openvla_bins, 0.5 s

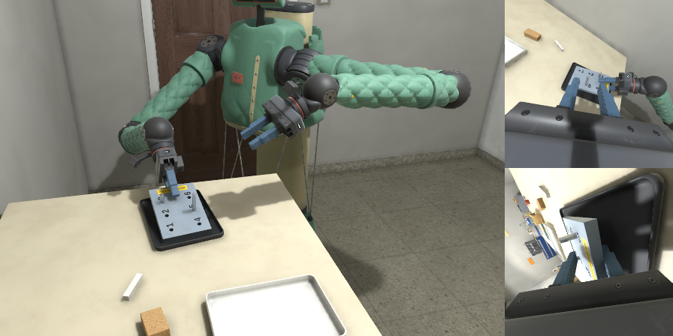R -207 76 1148, 30 86 -42, -22 49 85, 44. L -5 -69 1034, -82 56 -8, -46 -58 67, 34. Camera 622, 0 -90 -44

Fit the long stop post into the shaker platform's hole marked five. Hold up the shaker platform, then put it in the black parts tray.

123 130 142 175 120 144 102 128 128 128 128 128 128 80
